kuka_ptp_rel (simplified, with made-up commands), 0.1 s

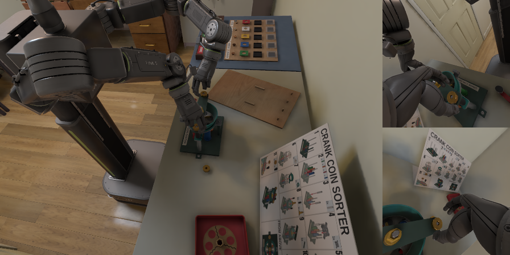R joints 127 19 -134 111 84 -74 130, 511 -135 1007, 0 0 -100, 70 -72 0, 50, tips 14 8 105, 20 72 105, 5 71 105, -8 35 50, -18 33 46. L joints 94 28 -96 81 129 -70 -69, 505 32 1006, 0 -1 -100, 42 91 -1, 50, tips 12 -8 105, 20 -70 106, 5 -70 106, -8 -34 51, -18 -34 45. Torso joints 722. Base. Camera 629 -542 1556, -19 57 -80, 98 19 -10

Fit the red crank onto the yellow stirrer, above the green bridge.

R: PTP_REL {A1 0.34, A2 1.48, A3 -0.34, A4 1.08, A5 -2.04, A6 1.68, A7 -2.75}
R: GRIP(58.1)
R: SET_ring({ring_x 0.0, ring_y -0.6, ring_z 1.0})
L: PTP_REL {A1 0.56, A2 1.52, A3 -0.54, A4 2.53, A5 -1.24, A6 2.76, A7 4.17}
L: GRIP(54.7)
L: SET_little({little_x 0.1, little_y 0.3, little_z 1.5})
